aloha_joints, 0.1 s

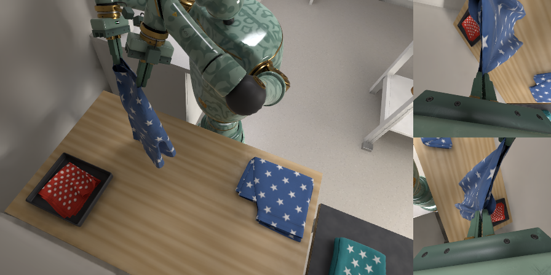R joints 111 34 -61 103 143 -114 -7, 437 -74 505, 24 44 -87, 80 42 43, 5. L joints 135 21 -82 98 151 -135 19, 433 77 541, 48 11 -87, -84 34 -42, 3. Torso joints 358. Base. Camera 606 563 1090, -34 -38 -86, -80 60 5
[2.360, 0.364, -1.426, 1.709, 2.633, -2.361, 0.332, 0.03, 1.941, 0.592, -1.068, 1.801, 2.492, -1.987, -0.121, 0.04, 0.358, 0.000, 0.000, 0.000]

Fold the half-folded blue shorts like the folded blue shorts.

[2.332, 0.383, -1.391, 1.731, 2.614, -2.354, 0.296, 0.05, 1.916, 0.580, -1.045, 1.764, 2.541, -2.019, -0.232, 0.00, 0.359, 0.000, 0.000, 0.000]
